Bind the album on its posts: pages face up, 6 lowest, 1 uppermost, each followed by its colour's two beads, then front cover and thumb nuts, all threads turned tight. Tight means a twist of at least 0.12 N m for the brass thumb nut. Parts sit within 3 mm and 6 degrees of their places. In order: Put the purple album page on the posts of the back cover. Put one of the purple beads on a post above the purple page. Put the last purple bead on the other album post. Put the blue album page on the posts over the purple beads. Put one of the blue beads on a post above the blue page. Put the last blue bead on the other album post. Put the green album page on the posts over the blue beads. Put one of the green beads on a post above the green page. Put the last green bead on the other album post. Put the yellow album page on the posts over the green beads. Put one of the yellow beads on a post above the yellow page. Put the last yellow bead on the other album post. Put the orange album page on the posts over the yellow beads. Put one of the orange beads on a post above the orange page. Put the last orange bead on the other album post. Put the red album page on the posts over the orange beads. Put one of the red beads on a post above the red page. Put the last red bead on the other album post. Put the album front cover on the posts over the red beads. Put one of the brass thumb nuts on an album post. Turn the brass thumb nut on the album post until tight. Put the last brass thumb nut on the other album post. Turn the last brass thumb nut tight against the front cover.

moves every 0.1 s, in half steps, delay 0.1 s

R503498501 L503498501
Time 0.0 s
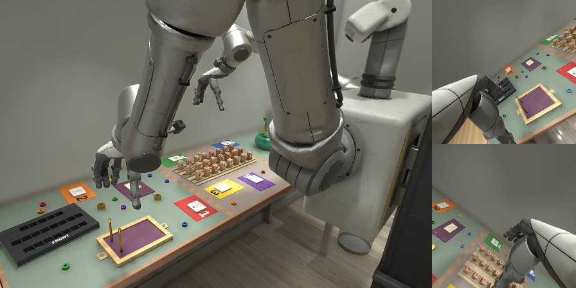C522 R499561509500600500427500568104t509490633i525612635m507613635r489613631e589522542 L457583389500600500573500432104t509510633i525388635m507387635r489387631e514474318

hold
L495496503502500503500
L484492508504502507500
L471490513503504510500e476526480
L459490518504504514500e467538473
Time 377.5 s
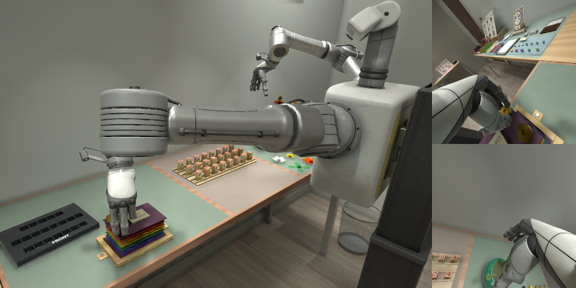C522 R556561586500600500468500595104t509490633i525612635m507613635r489613631e650521579 L449617402502600500464501593017t516466634i526434635m506432635r489454560e475533355

Lt500501500i500499500m500499500
hold
L503498501t500501500i500499500m500499500
Li500499500m500499500
L502496499500490500500t500503500i500497500m500497500
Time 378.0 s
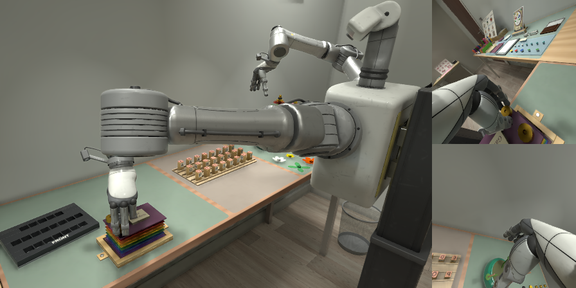C522 R556561586500600500468500595104t509490633i525612635m507613635r489613631e650521579 L449617402501600499464501593022t515469635i526432635m507431635r489454560e476533355

L502496499500450500500t499504499i500496499m500496499
L502498499500410500500m500497500
L502500499500394500500t500502500i500498500r500501503
L502498499500392500500i500498501r500502506
L501498497500392500500t500499500r500502508
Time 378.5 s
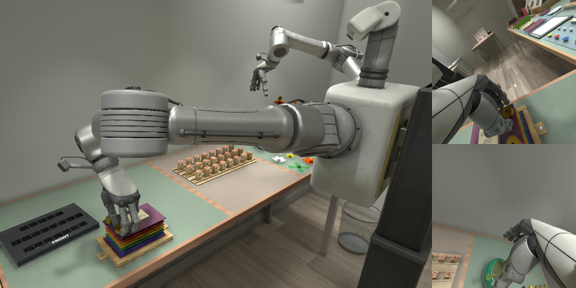C522 R556561586500600500468500595104t509490633i525612635m507613635r489613631e650521579 L449617402501600500414501552030t515473634i526428635m507427635r489454562e475533355

L501496497501392502500t500499500r500502507e519480473
L502496499501392502500r500501505
L502496499503390501500
L502498499503392501500
L502498499502392499500
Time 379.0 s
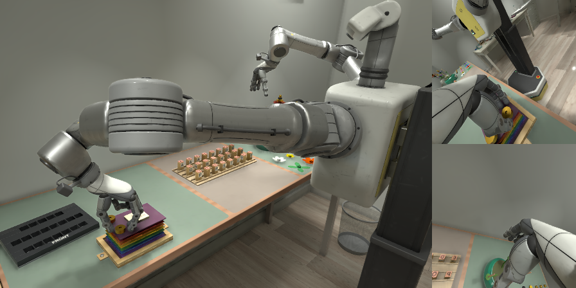C522 R556561586500600500468500595104t509490633i525612635m507613635r489613631e650521579 L449617402500600500411500454030t515472634i526426635m507427635r489457571e482528346

L503498498502392499500
L503498498501390502500
L502496496501390502500
L502496496501400502500
L504496500502432503500
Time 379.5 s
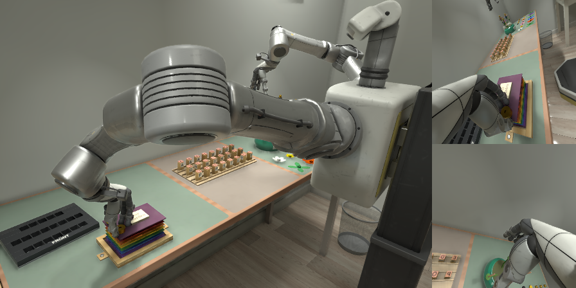C522 R556561586500600500468500595104t509490633i525612635m507613635r489613631e650521579 L449617401501600499493499400030t515472634i526426635m507427635r489457571e497517333

L504496502502464503500
L501498502501476502500
L502500499501478502500
L503498498501478502500
L503496498501480502500
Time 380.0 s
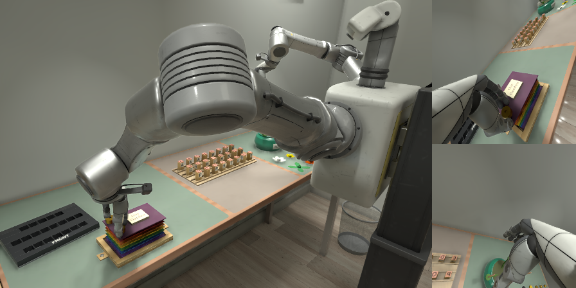C522 R556561586500600500468500595104t509490633i525612635m507613635r489613631e650521579 L449617401500600500527500404030t515472634i526426635m507427635r489457571e503512330

L502498499501480502500
L502498499500478500500
L499498498500478500500e504496500
L503498501501482502500
L506496503501490502500
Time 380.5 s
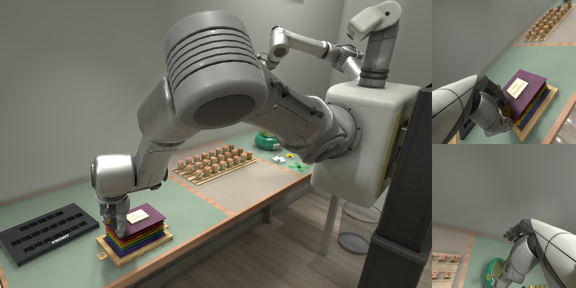C522 R556561586500600500468500595104t509490633i525612635m507613635r489613631e650521579 L448617401500600500546500411030t515472634i526426635m507427635r489457571e505509330

hold
hold
hold
L500500500502498499500t501497500i500504500m500504500
L500502500t501495500i500505500m500505500
Li500505500m500505500
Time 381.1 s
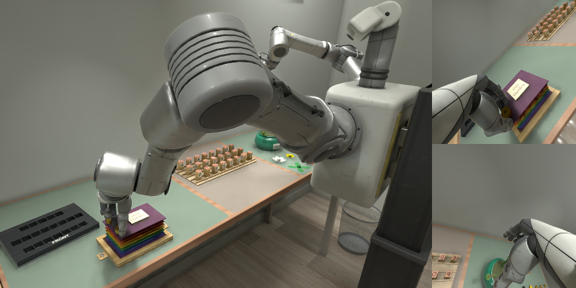C522 R556561586500600500468500595104t509490633i525612635m507613635r489613631e650521579 L449616402500600500548500412028t515472634i526427635m507427635r489457571e506510329

Lt501496500i500505500m500505500
Lt500501500i500505500m500505500
Li500505500m500500499
Lt500498500i499501500m500502499
Lt501491498i499502499m500504498
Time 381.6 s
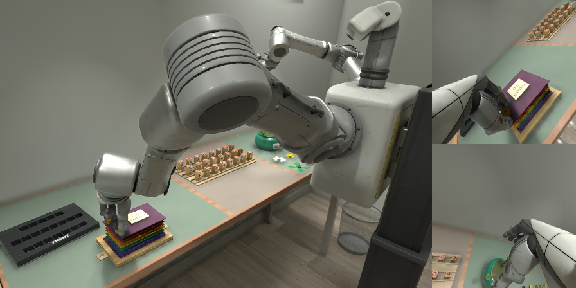C522 R556561586500600500468500595104t509490633i525612635m507613635r489613631e650521579 L449617402500600501549501413020t515470634i526435636m507432636r489457571e506510329

Lt501487497i499504498m500506498r500500497
Lt501489497
Lt501490497m500506498r500500497
L502498499500502500500t501490498i499505499r500500497
L498498497498508501500t501490498r500500497
L501498497498516501500
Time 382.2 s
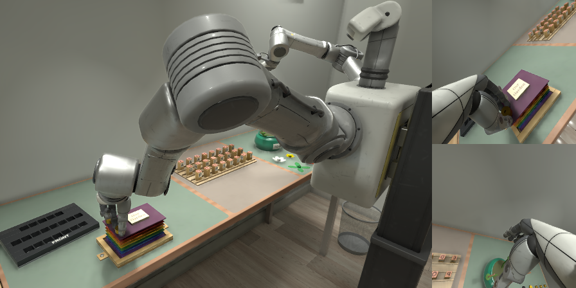C522 R556561586500600500468500595104t509490633i525612635m507613635r489613631e650521579 L449617402500600501548501412018t516467634i526434635m507433635r489457567e505510330

L504500500500520500500t501490497r500499497e489500509
L505498501500522500500t501490497i499505498r500499497
L505498501500522500500t501490497r500499497
L504498500499522498500t501490497r500499498
L502498499499520498500t501490497
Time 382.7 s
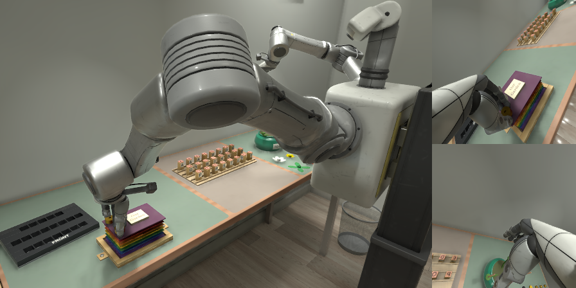C522 R556561586500600500468500595104t509490633i525612635m507613635r489613631e650521579 L449617402499600501532501405018t516468634i526435635m507433635r489456562e504510331

L502498499500520500500t500490498r500499499
L503498501500522500500t500490498r500498499
L502498499500520500500t500490498
L502498499499540498500t501489497i499504499
L502498499499576498500t500490497
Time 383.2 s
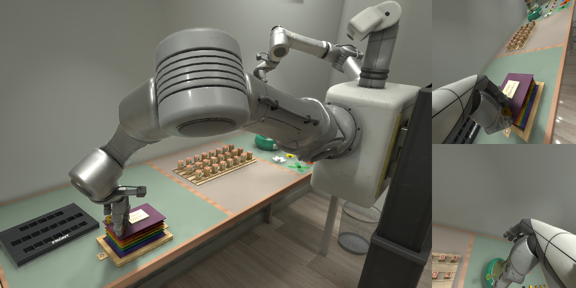C522 R556561586500600500468500595104t509490633i525612635m507613635r489613631e650521579 L449617402500600501513501401018t516468634i526435635m507433635r489453560e502513331

L503500501500600500500t501488497i499505499m500506498
L503498501500608500500t501487496i499506498m500507497
L503498501500610500500t501485496i499506498m500507497
L503498501499610498500t501485496
L501498502497584499500t501485496
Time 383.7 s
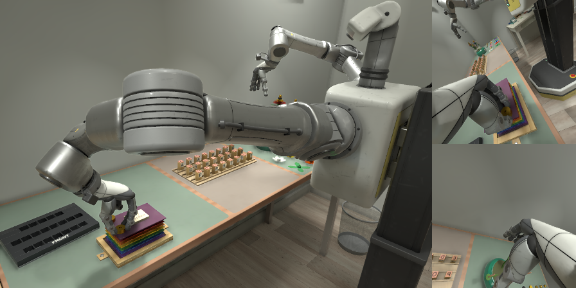C522 R556561586500600500468500595104t509490633i525612635m507613635r489613631e650521579 L449617402500600501431501428017t516468634i526435635m507433635r489453560e488525339

L501498502498540501500t501485496
L503498501498510501500t501485496
Lt501485496
Lt501485496
L503498501498522501500t501485496
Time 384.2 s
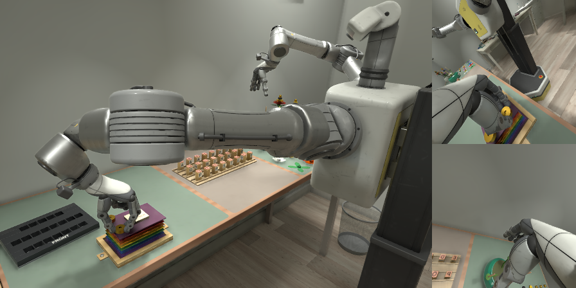C522 R556561586500600500468500595104t509490633i525612635m507613635r489613631e650521579 L449617402501600501409501459017t516468634i526435635m507433635r489453560e483531344

L503498501498564501500t501485496m499507498
L503498501498594501500t501485496e465526546
L501498502498602501500t501485496
L502498503498580501500t501485495
L504498502498538501500t501485496
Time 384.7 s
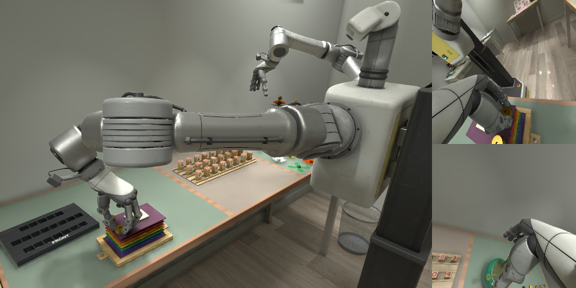C522 R556561586500600500468500595104t509490633i525612635m507613635r489613631e650521579 L449617401501600501400501509017t516468634i526435635m506434636r489453560e478535351

L503498501499510503500t500486496
Lt500486496
Lt500486496
Lt500486496
L503498501500524500500t500486496
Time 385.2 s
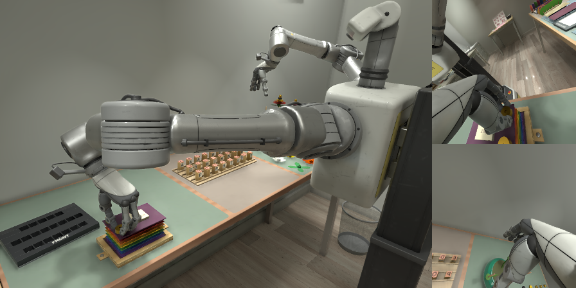C522 R556561586500600500468500595104t509490633i525612635m507613635r489613631e650521579 L449617402501600500406501535017t516467634i526435635m506434636r489453560e477536353

L503498501500564500500t500486496
L504498502499594503500t500486496
L504498502499604503500t500486496e495504508
L504498502500580500500t500486496
L505498501500538500500t500486496i499507498
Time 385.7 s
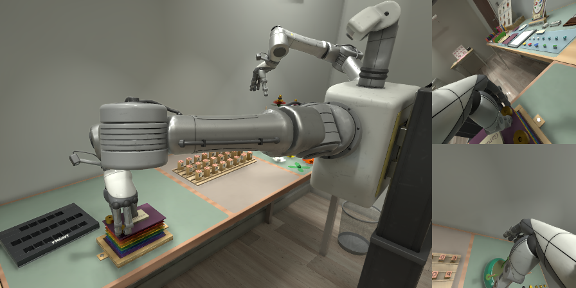C522 R556561586500600500468500595104t509490633i525612635m507613635r489613631e650521579 L448617402501600500450501587017t516467634i526435635m506434636r489453560e475537354

Lt500486496
L503498501499502503500t500486496
Lt500486496
Lt500486496
Lt500493498i499504499m500504499
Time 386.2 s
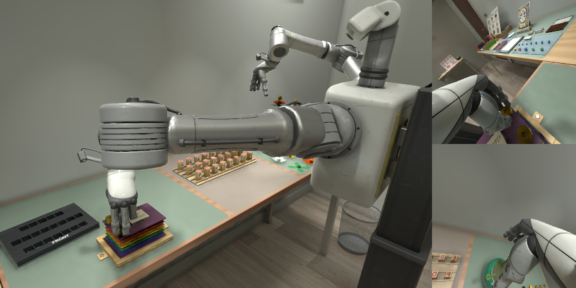C522 R556561586500600500468500595104t509490633i525612635m507613635r489613631e650521579 L449617402500600499458501591017t516467634i526435635m506434636r489453560e476537354

Lt500501500i500501500m500501500
L503496501i500499500m500499500
hold
Lt500501500i500499500m500499500
Li500499500m500499500
L502498499500478500500t499505499i500495499m500495499
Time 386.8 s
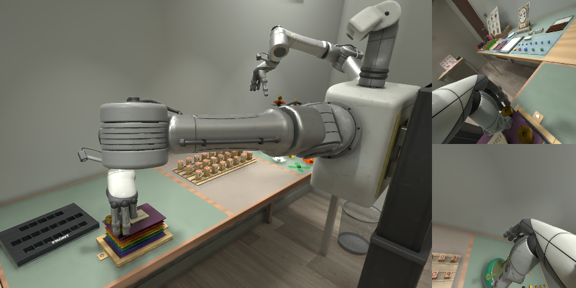C522 R556561586500600500468500595104t509490633i525612635m507613635r489613631e650521579 L449617402500600499458501591021t515469634i527432636m506432636r489453560e476537354

L502498499500438500500t499505500i499492499m500494499r500502505
L502498499500410500500t499503500i499494499
L502498499500400500500t500500501i499498500r500501506
L503498498502400499500m501500500r500501506
L503498498502400499500t500499500r500501505e514482480
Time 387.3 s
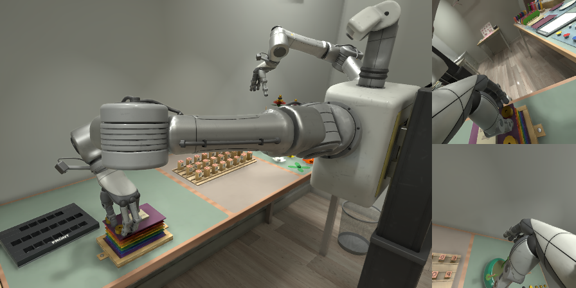C522 R556561586500600500468500595104t509490633i525612635m507613635r489613631e650521579 L449617402500600499410501544032t515473634i526426635m506426635r489455566e476537354

L501496497500400500500r500501504
L502496499501400502500
L503498498503400501500
L503498498503400501500
L502496499502422499500
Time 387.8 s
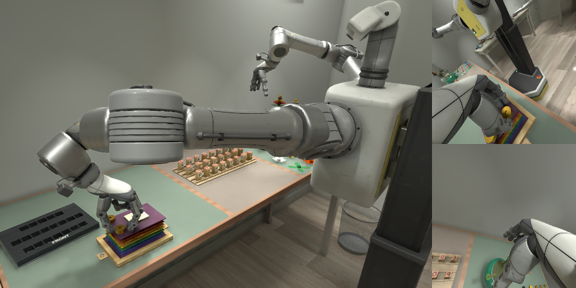C522 R556561586500600500468500595104t509490633i525612635m507613635r489613631e650521579 L449617402500600500412500453030t515473634i525426635m507426635r489456571e483531344

L502496499502462499500
hold
hold
hold
L503498498499500503500t501497500i500502500m500504500
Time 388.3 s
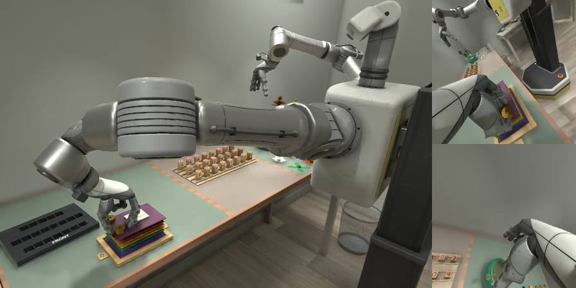C522 R556561586500600500468500595104t509490633i525612635m507613635r489613631e650521579 L448617402501600500427501431030t515473634i525426635m507426635r489456571e487527340

L505500497t501495500i500504500m500505500
Lm500505500
L502498499501500502500t501496500i500504500m500505500
Lt500501500i500504500m500505500
Lm500501500
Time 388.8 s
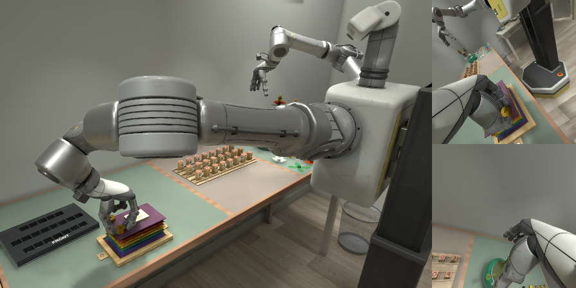C522 R556561586500600500468500595104t509490633i525612635m507613635r489613631e650521579 L449617401499600500427500431021t515468634i525431635m507432636r489456571e488526339

Li500504500
L502498499500504500500i500504500
L502498499500516500500t501494499i500501500m500504499
L503498501500530500500t502483496i499506498m499509497r500500497
L503498501500536500500t502478493i498509496m499511495
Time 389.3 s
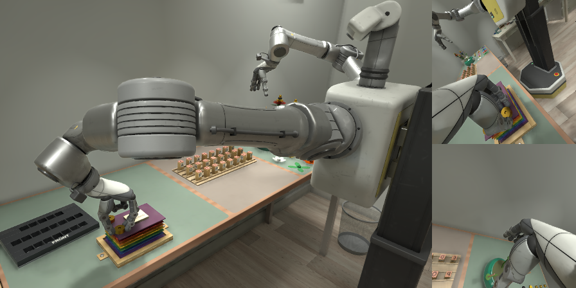C522 R556561586500600500468500595104t509490633i525612635m507613635r489613631e650521579 L449617401499600501422500438020t515469634i526434636m507434635r489456571e487527340

L502498499498536501500t502478492i498509496r500500497
L503498501498522501500t502479493i498509497m500511495r500500497
L503496501500508500500t502477492i498511496m500512495r500500497
Lt502474491i498513496m500514494r500500497
Lt502473490r500499497
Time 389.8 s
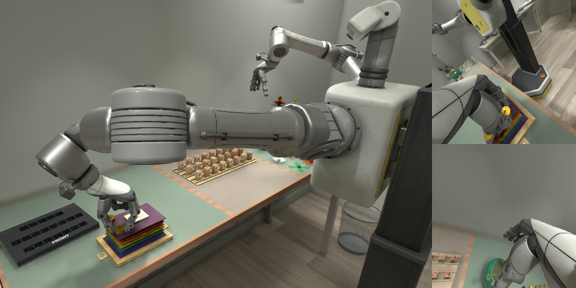C522 R556561586500600500468500595104t509490633i525612635m507613635r489613631e650521579 L448617401500600501411500455016t516467634i525434635m506434635r489456566e484530343

Lt502473490r500499497
Lt502473490r500499497
Lt501473490r500499497
L505496501t501473490
Lt501473490r500499498
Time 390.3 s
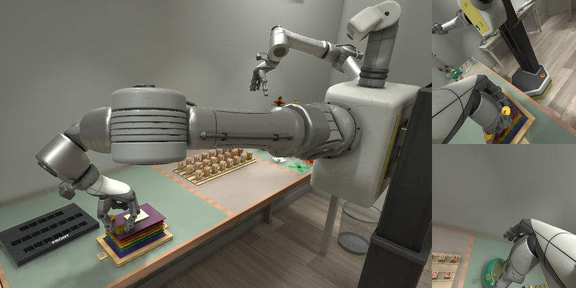C522 R556561586500600500468500595104t509490633i525612635m507613635r489613631e650521579 L448617401500600501411500455016t516467634i525435635m506434635r489455562e484530343

Lt501473490
Lt501473489
Lt501473489
L503498501500510500500t501469487i498514494m499515492
L503498501500524500500t501469487i498515494m499516492
L503496501500536500500t501469487
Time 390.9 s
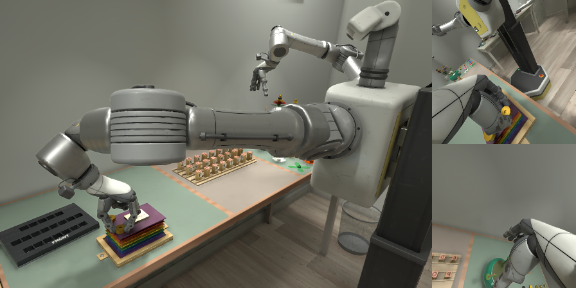C522 R556561586500600500468500595104t509490633i525612635m507613635r489613631e650521579 L449617401500600501409500459015t516466634i525435635m505435635r489454560e484530343

L504496502498540501500t501469487e483512522
L504498502498530501500t501469487
L504498500500516500500t501469487
L504498500t501469487
Lt500469487
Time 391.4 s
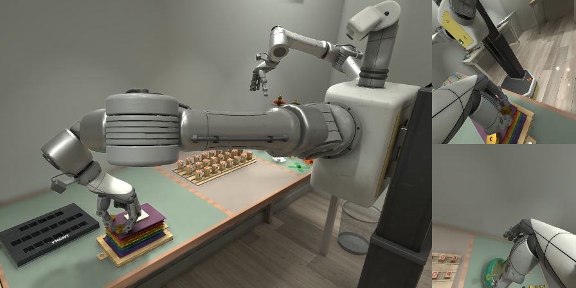C522 R556561586500600500468500595104t509490633i525612635m507613635r489613631e650521579 L448617402500600501402500482015t516466634i526435635m504435635r489454560e481532347

Lt500469487
L504498500500508500500t500469487
L504498500500520500500t500469487
L505498501500528500500t500469487
L505498501500532500500t499469487
L505498501500526500500t499469487
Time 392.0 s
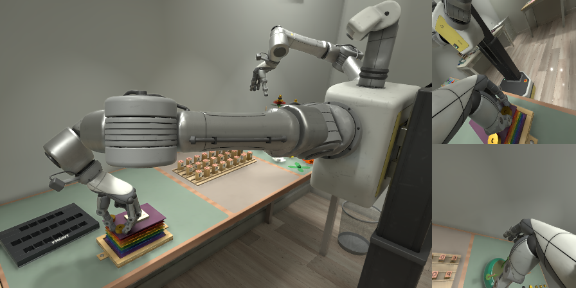C522 R556561586500600500468500595104t509490633i525612635m507613635r489613631e650521579 L448617402500600501400500493015t516466634i526435635m504435635r489454560e480533348

Lt499469487
Lt499469487
Lt499469487
Lt499469487
L503498501500500500500t498469487
Lt498469487
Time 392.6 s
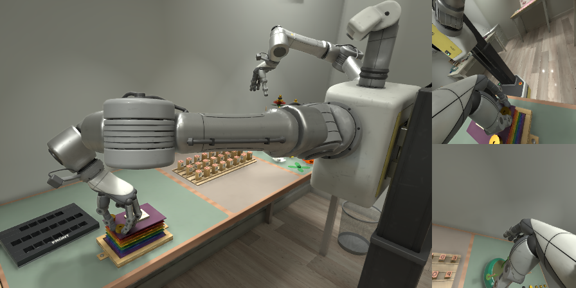C522 R556561586500600500468500595104t509490633i525612635m507613635r489613631e650521579 L449617401500600501400500503015t516466634i526436635m504435635r489454560e479534349

Lt498469487m501517492
Lt498469487
L503498501500500500500t497469487
Lt497469487
Lt497469487
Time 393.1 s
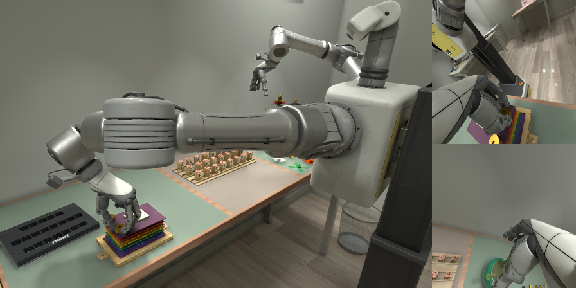C522 R556561586500600500468500595104t509490633i525612635m507613635r489613631e650521579 L448617401500600501400500502015t516466633i526436634m504434635r489454560e479534349

Lt497469487
Lt497469487
L503498501500500500500t496469487
Lt496469487
Lt496469487
Lt496469487
Lt497481493i498508497m501511495
Lt499497499i500501499m500502499
Lt500501500i500499500m500499500
hold
Li500499500m500499500
Lt500500499i500499500m500499500
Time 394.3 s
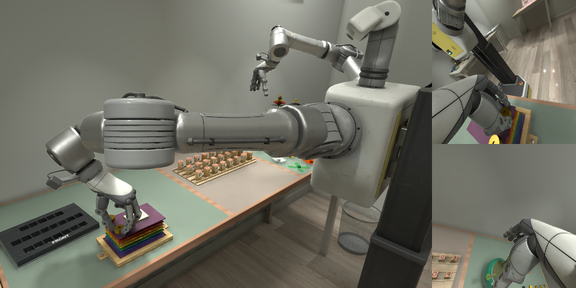C522 R556561586500600500468500595104t509490633i525612635m507613635r489613631e650521579 L448617401500600501400500501019t515469634i526434635m504433635r489454560e479534349

Lt500503500i500496500m500496500
Lt499506500i500491500m501492500r500502505
Lt499507501r500503507
Lt499503501i500495501m502496500r500502508
Lr500501506
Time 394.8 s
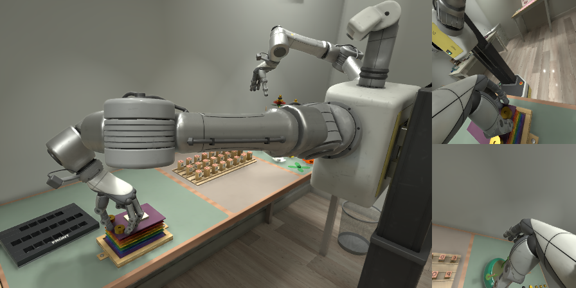C522 R556561586500600500468500595104t509490633i525612635m507613635r489613631e650521579 L448617401500600501400500502034t514475634i526425635m505425635r489456565e479534349

Lr500500504
hold
Lr500500502
Lr500500501
L504492500500502500500t500501500i500498500m500498500
L505478501501506502500t499504500i500494500m500495500
L501460497t499508499i500491500m500492500
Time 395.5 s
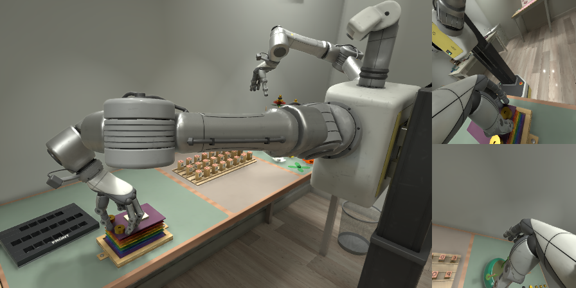C522 R556561586500600500468500595104t509490633i525612635m507613635r489613631e650521579 L448616401500600501400500502035t514475635i526425636m506424635r489457571e479534349

L486446480t498510499i500490500m500490500
L469440463t499508500i500492500m500492500
L454440450t499505500
L447442441
L444446438
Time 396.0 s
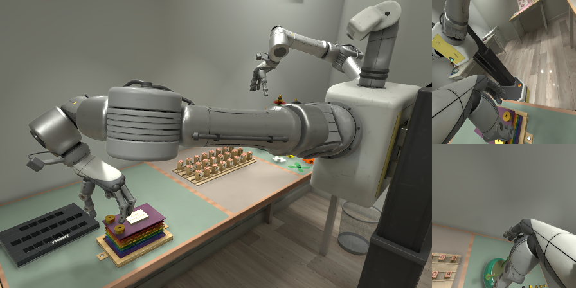C522 R556561586500600500468500595104t509490633i525612635m507613635r489613631e650521579 L442603394500600501400500504058t513486634i526412636m507412635r489457571e481530347

L448452443
L457460451
L469470463e489500516
L481480476e490490518
L489486486e492492514
